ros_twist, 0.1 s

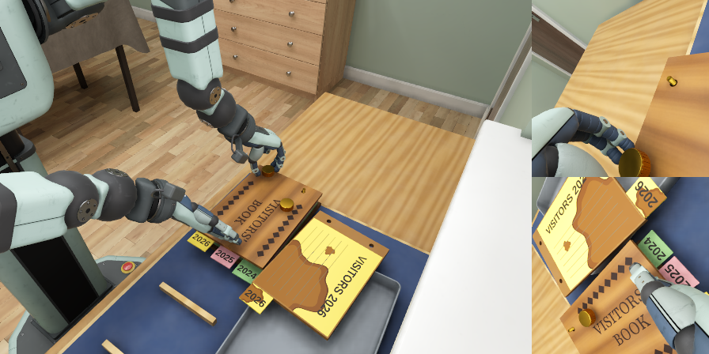R 432 179 146, 21 98 -3, 32 -10 -94, 25, tips 46 87 62, 22 121 81, 4 129 86, -14 120 85. L 396 340 70, -1 0 -100, -45 -89 1, 30, tips 13 -19 104, 20 -62 106, 5 -62 104, -8 -36 47. Base. Camera 717 -154 595, -40 61 -68, 84 55 1

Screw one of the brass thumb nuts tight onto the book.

right_twist: {linear: {x: 0.000, y: 0.000, z: 0.000}, angular: {x: 0.00, y: 0.00, z: 0.00}}
right_gripper: {position: 0.027}
right_thumb: {thumb_x: 0.000, thumb_y: 0.000, thumb_z: 0.000}
right_index: {index_x: 0.000, index_y: 0.000, index_z: 0.000}
right_middle: {middle_x: 0.000, middle_y: 0.000, middle_z: 0.000}
right_ring: {ring_x: 0.001, ring_y: -0.017, ring_z: 0.017}
left_twist: {linear: {x: 0.008, y: 0.001, z: 0.002}, angular: {x: 0.02, y: -0.04, z: 2.10}}
left_gripper: {position: 0.032}
left_thumb: {thumb_x: 0.000, thumb_y: 0.000, thumb_z: 0.000}
left_index: {index_x: 0.000, index_y: 0.000, index_z: 0.000}
left_middle: {middle_x: 0.000, middle_y: 0.000, middle_z: 0.000}
left_ring: {ring_x: 0.000, ring_y: 0.010, ring_z: 0.021}
cmd_vel: {linear: {x: 0.000, y: 0.000}, angular: {z: 0.00}}
